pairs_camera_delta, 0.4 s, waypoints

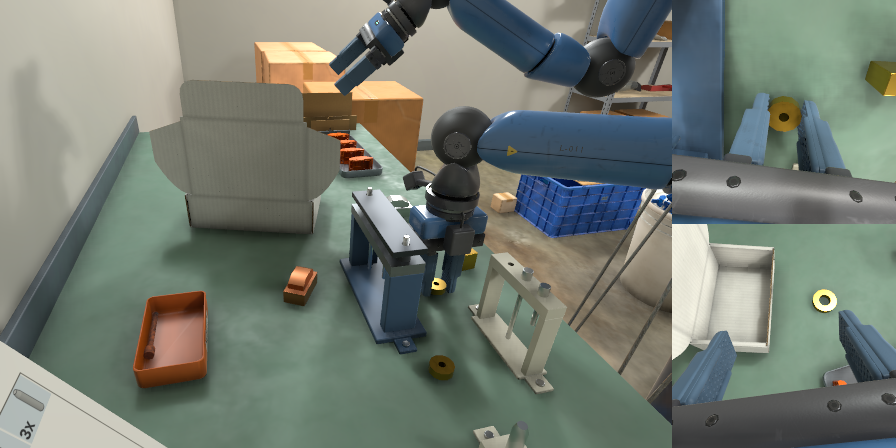R 9 -281 805, -74 56 36, -10 -63 77, 94. L 150 88 637, -3 87 48, 97 -9 23, 28. Base. Camera 399, 3 -87 -49

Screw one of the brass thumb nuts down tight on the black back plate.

R: position x=+0 y=+0 z=+0 | L: position x=+0 y=-16 z=-8 rotation rx=+0.0 ry=-1.3 rz=-0.8 grip=-7
